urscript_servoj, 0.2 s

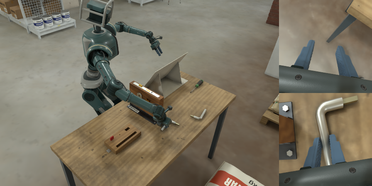R joints 68 69 -93 56 -55 58 -81, 489 -529 19, 28 34 -90, 80 -60 2, 18. L joints 49 70 -60 94 -101 47 -4, 541 378 88, 52 -24 -82, -41 -91 0, 43. Torso joints 399. Base. Camera 293 -1632 1131, 2 80 -60, 100 -2 0
servoj([1.1893, 1.2052, -1.6256, 0.9732, -0.9554, 1.0144, -1.4148]) # right
rq_move(213) # right
servoj([0.8630, 1.2294, -1.0473, 1.6393, -1.7566, 0.8228, -0.0762]) # left
rq_move(155) # left
set_torso([0.399])
set_base([0.000, 0.000, 0.0000])

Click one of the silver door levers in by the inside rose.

servoj([1.2053, 1.2155, -1.6245, 0.9869, -0.9676, 1.0255, -1.4010]) # right
rq_move(254) # right
servoj([0.8621, 1.2300, -1.0473, 1.6395, -1.7561, 0.8215, -0.0767]) # left
